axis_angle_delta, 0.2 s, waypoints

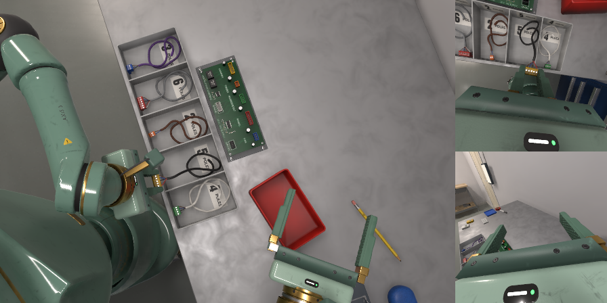R 467 -380 321, 95 28 -14, 29 -95 13, 110. L 331 -114 141, 23 -21 -95, -62 -79 2, 24. Camera 397 -238 870, 9 6 -99, 59 -81 1

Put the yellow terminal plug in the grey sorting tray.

right position: 0.0 0.0 0.0
left position: 0.1 1.2 -3.0; rotation: 0.61 0.78 0.13 3.7; gripper: 0.0
